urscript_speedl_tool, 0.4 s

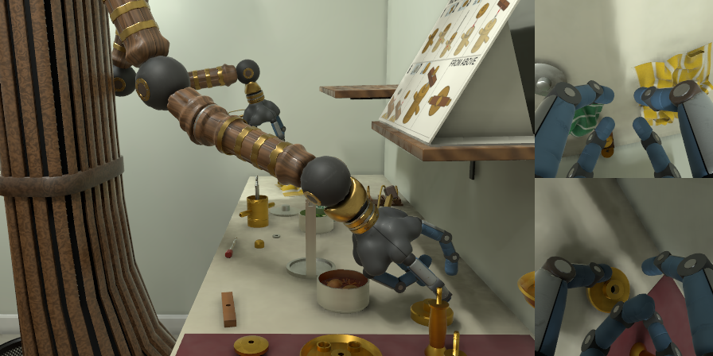R 282 368 832, 68 72 14, 20 0 -98, 50, tips 0 -35 179, 45 0 179, 0 35 179, 25 0 126. L 10 241 1736, 26 95 16, -62 4 78, 44, tips 0 32 179, 32 0 179, 0 -31 179, -32 0 179. Camera 1209, 0 19 98, 100 2 0

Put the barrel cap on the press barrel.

speedl(in_tool([-0.044, -0.001, 0.047, 0.02, 0.01, 0.02]), a=5) # right
rq_move(190) # right
set_thumb([0.000, 0.000, 0.000]) # right
set_index([0.000, 0.000, 0.000]) # right
set_middle([0.000, 0.000, 0.000]) # right
set_ring([0.000, 0.000, 0.000]) # right
speedl(in_tool([0.000, 0.000, 0.000, 0.00, 0.00, 0.00]), a=5) # left
rq_move(198) # left
set_thumb([0.000, 0.000, 0.000]) # left
set_index([0.000, 0.000, 0.000]) # left
set_middle([0.000, 0.000, 0.000]) # left
set_ring([0.000, 0.000, 0.000]) # left
